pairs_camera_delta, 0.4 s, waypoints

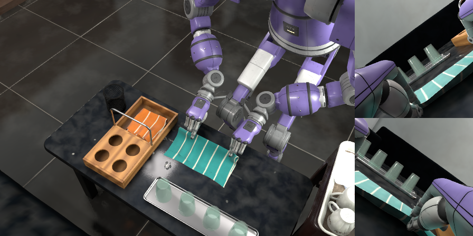R 59 63 1250, -25 89 38, -41 27 -87, 0, tips 13 42 126, 18 54 126, 7 45 63, -10 43 55. L 194 129 1197, -32 86 41, 50 -21 84, 0, tips 15 -34 125, 17 -48 125, 7 -45 63, -10 -43 56. Base. Camera 1485, 0 -62 -79

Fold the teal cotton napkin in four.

R: position x=+0 y=+0 z=+0 rotation rx=-0.1 ry=+0.0 rz=+0.0 grip=+1 thumb thumb_x=+3 thumb_y=+20 thumb_z=-7 index index_x=+2 index_y=-21 index_z=-9 middle middle_x=+0 middle_y=+0 middle_z=+0 ring ring_x=+0 ring_y=+0 ring_z=+0 | L: position x=+1 y=+1 z=+1 rotation rx=-0.3 ry=+0.1 rz=-0.1 thumb thumb_x=+2 thumb_y=-21 thumb_z=-7 index index_x=+3 index_y=+16 index_z=-7 middle middle_x=+0 middle_y=+0 middle_z=+1 ring ring_x=+0 ring_y=+0 ring_z=+0 | base forward=+0 left=+0 turn_left=+0.0
